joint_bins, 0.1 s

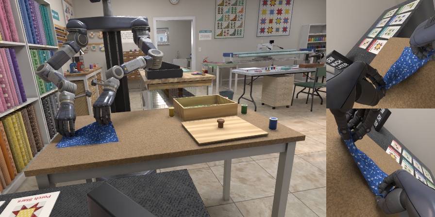R joints 42 50 -92 70 23 -42 46, 607 -182 18, 8 1 -100, 99 7 8, 0, tips 16 43 122, 21 58 124, 4 59 124, -13 56 122, -28 57 110. L joints 7 62 -83 51 44 -40 30, 647 -32 74, 6 -3 -100, -90 44 -7, 0, tips 16 -42 122, 21 -57 124, 4 -59 125, -13 -54 122, -28 -57 109. Torso joints 650. Base. Camera 1502 119 360, -95 14 -28, 16 99 -5

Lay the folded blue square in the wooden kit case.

128 129 127 129 129 127 129 1 128 128 128 128 128 128 128 128 128 128 128 128 128 128 128 128 128 128 128 128 128 128 0 128 128 128 128 128 128 128 128 128 128 128 128 128 128 128 129 128 128 128
